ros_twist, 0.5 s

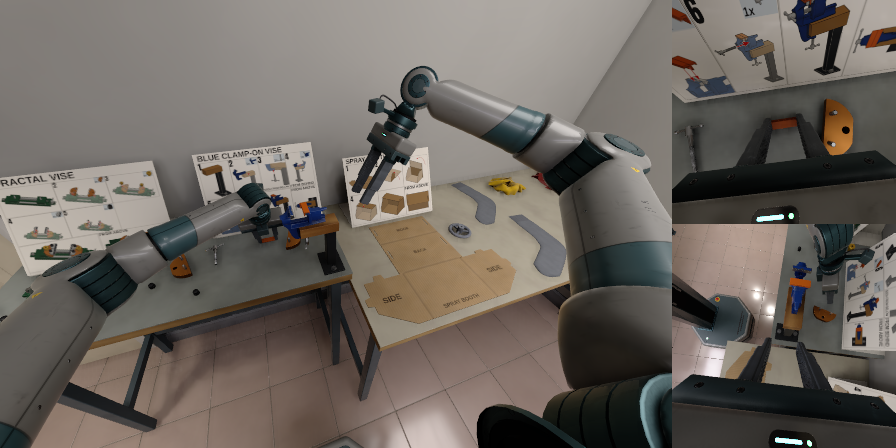R 604 -241 1165, -1 44 -90, 100 1 0, 46. L 788 32 917, 42 0 -91, 0 -100 0, 45. Base. Camera 138 -27 1485, 73 -23 -64, -30 -96 0

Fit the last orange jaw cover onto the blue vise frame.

right_twist: {linear: {x: 0.000, y: 0.000, z: 0.000}, angular: {x: 0.00, y: 0.00, z: 0.00}}
right_gripper: {position: 0.046}
left_twist: {linear: {x: -0.007, y: 0.000, z: 0.056}, angular: {x: 0.00, y: 0.00, z: 0.00}}
left_gripper: {position: 0.043}
cmd_vel: {linear: {x: 0.000, y: 0.000}, angular: {z: 0.000}}
